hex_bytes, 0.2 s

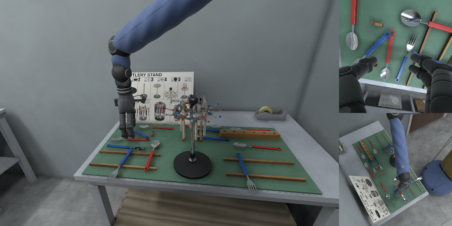R -197 418 687, 0 100 -1, 3 -1 -100, 82, tips 0 -58 176, 15 46 176, -15 46 176. Base. Camera 504, -2 44 90, 100 5 0

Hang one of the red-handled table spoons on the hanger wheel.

81C73C7F280C81693A96C80084880380078E76D80078E76D800800800
